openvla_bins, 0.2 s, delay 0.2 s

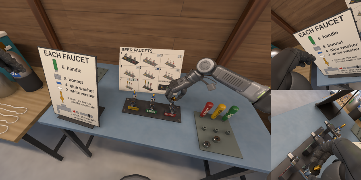R 212 50 637, 1 70 71, -100 4 -2, 20, tips 14 31 123, 25 66 124, 6 65 124, -10 41 62, -21 39 56. L -323 -19 294, 0 70 71, 16 70 -69, 96, tips 15 12 123, 21 -106 124, 4 -106 125, -13 -107 122, -28 -104 102. Base. Head -9 45. Camera 620, 0 -70 -71

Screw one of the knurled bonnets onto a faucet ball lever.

128 128 128 128 170 171 13 128 123 133 128 130 129 128 131 130 128 128 127 128 128 127 128 128 128 128 128 128 255 128 128 128 128 128 128 128 128 128 128 128 128 128 128 128 128 128 128 128 128
